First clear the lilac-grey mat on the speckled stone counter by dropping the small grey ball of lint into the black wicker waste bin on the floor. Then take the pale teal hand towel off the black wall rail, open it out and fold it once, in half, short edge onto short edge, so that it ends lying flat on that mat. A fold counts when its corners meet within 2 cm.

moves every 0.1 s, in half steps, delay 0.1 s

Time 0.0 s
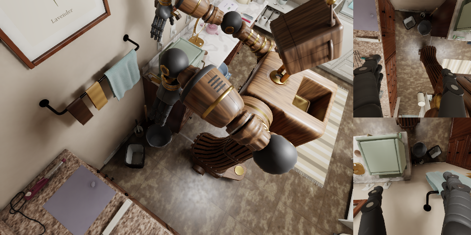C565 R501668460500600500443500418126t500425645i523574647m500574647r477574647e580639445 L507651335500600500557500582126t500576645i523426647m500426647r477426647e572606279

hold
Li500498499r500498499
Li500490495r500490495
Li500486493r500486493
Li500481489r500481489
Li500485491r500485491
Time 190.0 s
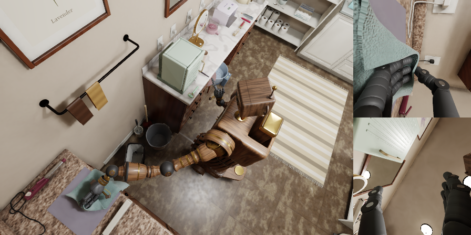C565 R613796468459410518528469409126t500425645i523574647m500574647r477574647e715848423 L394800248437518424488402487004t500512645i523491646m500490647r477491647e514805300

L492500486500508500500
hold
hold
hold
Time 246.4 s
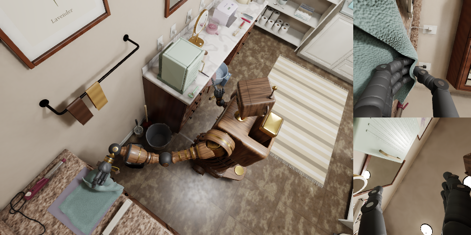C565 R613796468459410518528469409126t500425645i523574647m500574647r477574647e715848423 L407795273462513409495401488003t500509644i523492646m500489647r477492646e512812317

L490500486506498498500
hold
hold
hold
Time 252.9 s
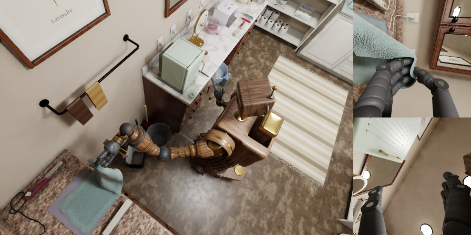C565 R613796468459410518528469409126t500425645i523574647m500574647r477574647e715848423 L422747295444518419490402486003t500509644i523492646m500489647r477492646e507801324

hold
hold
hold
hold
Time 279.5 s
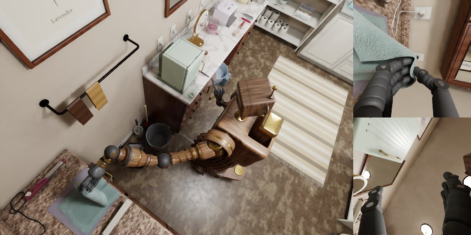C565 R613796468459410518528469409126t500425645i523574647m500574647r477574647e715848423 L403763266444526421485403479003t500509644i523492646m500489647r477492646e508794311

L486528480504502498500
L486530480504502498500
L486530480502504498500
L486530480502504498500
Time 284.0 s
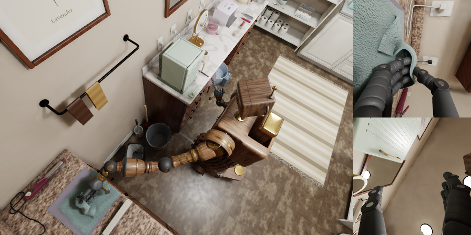C565 R613796468459410518528469409126t500425645i523574647m500574647r477574647e715848423 L394796253442518420490402485003t500509644i523492646m500489647r477492646e511802306

L508462510500498500500
L512446514
L514436518
L516430520
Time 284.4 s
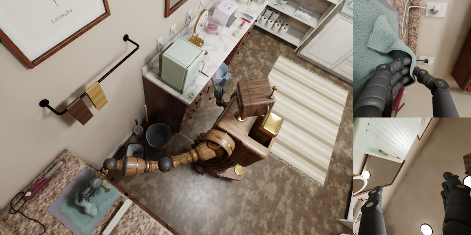C565 R613796468459410518528469409126t500425645i523574647m500574647r477574647e715848423 L395788256443518420490402485003t500509644i523492646m500489647r477492646e511802306

L518432522498498500500
L520434524498498498500
L519436528498498496500
L521436530498498496500
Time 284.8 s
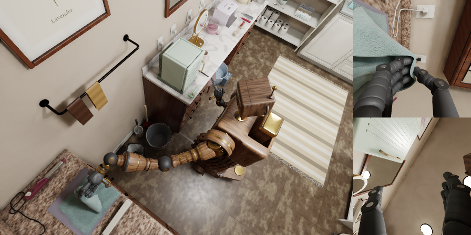C565 R613796468459410518528469409126t500425645i523574647m500574647r477574647e715848423 L399773261444518419489402486003t500509644i523492646m500489647r477492646e510799307

L523438532496498496500
L523440534496496494500
L523442536496494494500
L525448542494492492500
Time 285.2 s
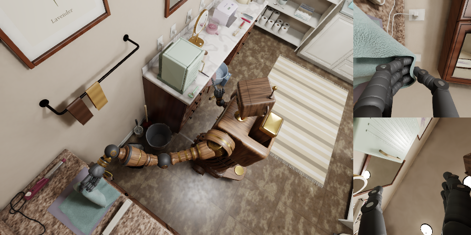C565 R613796468459410518528469409126t500425645i523574647m500574647r477574647e715848422 L404760268446518418485402488003t500509644i523492646m500489647r477492646e508796312

L527456547492492490500
L523464542492492490500
L517474534494492490500
L510488518496494492500
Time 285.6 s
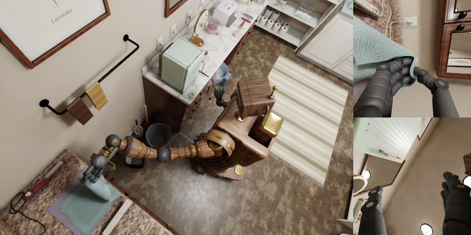C565 R613796468459410518528469409126t500425645i523574647m500574647r477574647e715848422 L410751277452518414478403492003t500509644i523492646m500489647r477492646e506793320

L504496506
hold
hold
hold
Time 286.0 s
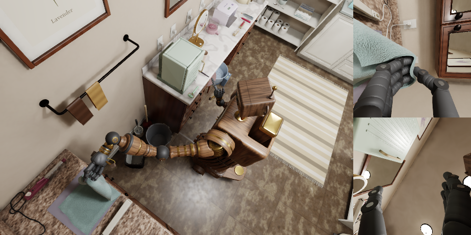C565 R613796468459410518528469409126t500425645i523574647m500574647r477574647e715848423 L410750279455518413476403493003t500509644i523492646m500489647r477492646e505792323

hold
hold
hold
hold
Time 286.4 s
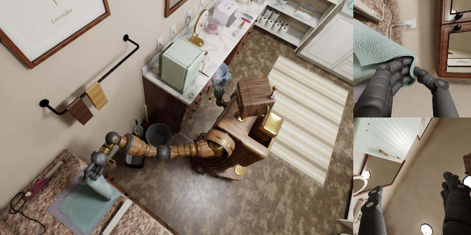C565 R613796468459410518528469409126t500425645i523574647m500574647r477574647e715848423 L410750279455518413476403493003t500509644i523492646m500489647r477492646e505792323

hold
hold
hold
hold
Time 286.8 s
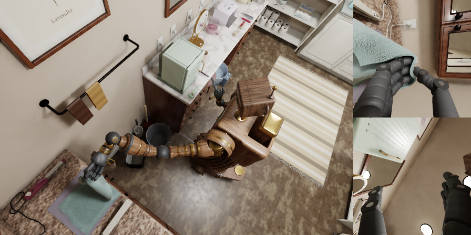C565 R613796468459410518528469409126t500425645i523574647m500574647r477574647e715848423 L410750279455518413476403493003t500509644i523492646m500489647r477492646e505792323

hold
hold
hold
hold
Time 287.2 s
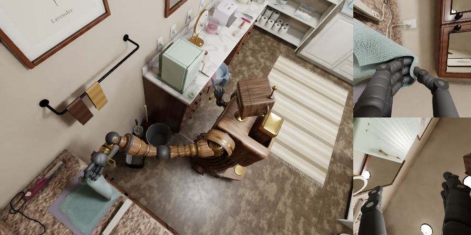C565 R613796468459410518528469409126t500425645i523574647m500574647r477574647e715848423 L410750279455518413476403493003t500509644i523492646m500489647r477492646e505792323

hold
L479520462502506502500
L455540423502510506500
L446550405504510506500
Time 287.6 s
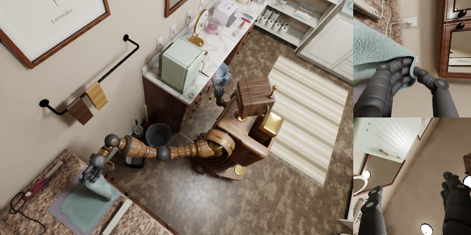C565 R613796469459410518528469409126t500425645i523574647m500574647r477574647e715848422 L407753274452518414477403493003t500509644i523492646m500489647r477492646e505792321

R502498498 L448550405504510506500
L450546409504512506500
L450570421504516506500
R500500500 L453614435508524508500
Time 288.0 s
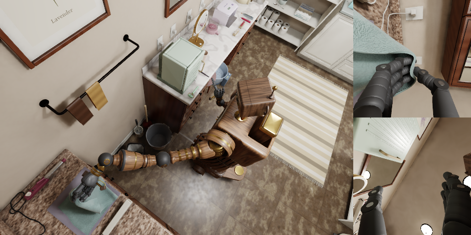C565 R613796469459410518528469409126t500425645i523574647m500574647r477574647e715848423 L396764253445518418481402492003t500509644i523492646m500489647r477492646e506787312

L457646445510528510500
L459652447510530512500
L473612463508522508500
L490550482504510504500
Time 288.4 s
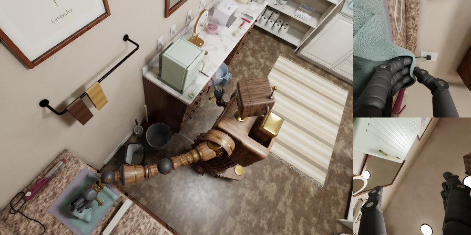C565 R613796468459410518528469409126t500425645i523574647m500574647r477574647e715848423 L386794242429518432486402489003t500509644i523492646m500489647r477492646e510793302

Li500500501
Lr500498501
hold
L500504500
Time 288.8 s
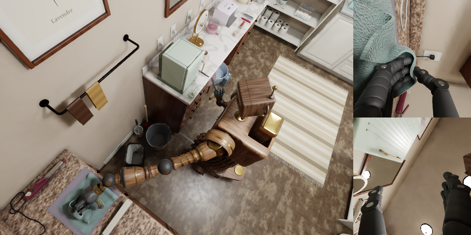C565 R613796468459410518528469409126t500425645i523574647m500574647r477574647e715848423 L386797241427518434487402488003t500509644i523492647m500489647r477494646e511793301

hold
L502494502
L502478506498496500500
L506456512498492500500
